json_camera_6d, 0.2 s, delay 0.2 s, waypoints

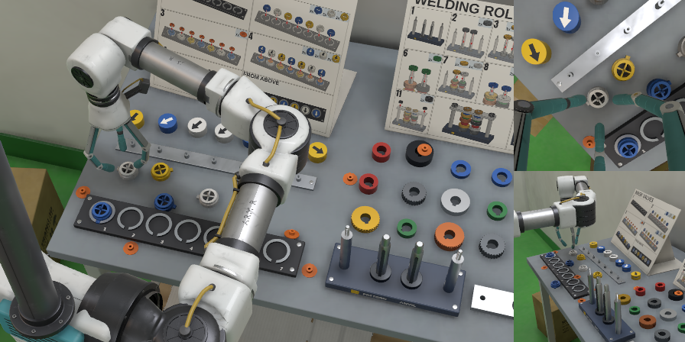R -270 -24 1732, 4 56 83, 13 82 -56, 45, tips 0 -29 199, 25 15 199, -25 15 199. Base. Camera 1468, -4 -56 -83
{"arm": {"position": [-0.270, -0.024, 1.732], "rotation": [0.991, -0.128, 0.035, 0.126, 0.819, -0.560], "gripper": 0.045, "thumb": [0.000, -0.029, 0.199], "index": [0.025, 0.015, 0.199], "middle": [-0.025, 0.015, 0.199]}, "base": [0.000, 0.000, 0.000]}

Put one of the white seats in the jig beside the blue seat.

{"arm": {"position": [-0.268, -0.025, 1.737], "rotation": [0.989, -0.142, 0.044, 0.142, 0.821, -0.554], "gripper": 0.045, "thumb": [0.000, -0.029, 0.199], "index": [0.025, 0.015, 0.199], "middle": [-0.025, 0.015, 0.199]}, "base": [0.000, 0.000, 0.000]}
